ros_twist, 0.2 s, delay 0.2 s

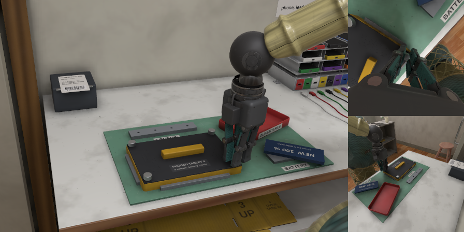R 571 -97 51, 0 0 -100, -95 -31 0, 13. Camera -31 285 513, 82 -31 -47, -33 -94 5

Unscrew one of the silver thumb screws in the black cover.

twist: {linear: {x: 0.001, y: 0.004, z: 0.000}, angular: {x: -0.01, y: 0.03, z: 2.10}}
gripper: {position: 0.008}
